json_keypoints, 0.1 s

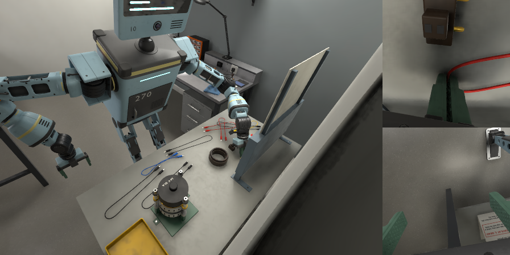R 29 -446 716, -1 2 -100, 0 100 2, 110. L 582 300 765, 38 -14 -92, 33 94 0, 3. Base. Camera 809 -444 1563, -50 56 -66, 69 72 9
{"right": {"points": [30.3, -448.8, 835.5, 29.6, -511.4, 714.3, 29.3, -381.4, 716.9]}, "left": {"points": [537.0, 316.1, 874.9, 586.2, 310.5, 765.0, 578.8, 289.1, 765.1]}, "base": [0.0, 0.0, 0.000]}

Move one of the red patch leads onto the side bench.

{"right": {"points": [30.3, -448.8, 835.5, 29.6, -511.4, 714.2, 29.3, -381.4, 716.9]}, "left": {"points": [537.1, 316.3, 874.9, 585.9, 309.4, 765.0, 579.3, 290.5, 765.1]}, "base": [0.0, -0.2, 0.000]}
